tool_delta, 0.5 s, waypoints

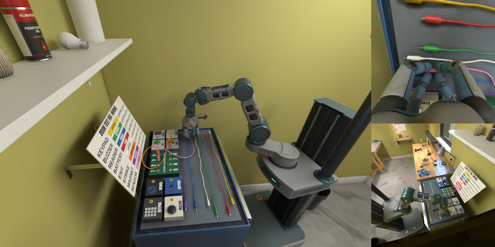R 23 685 880, 0 100 0, -58 0 -81, 16, tips 0 -17 158, 18 0 158, 0 18 157, -18 0 157. Base. Camera 1676, -1 55 83, 100 1 0

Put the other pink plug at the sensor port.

R500500500500500500484t500509498i488500496m500490496r511500496
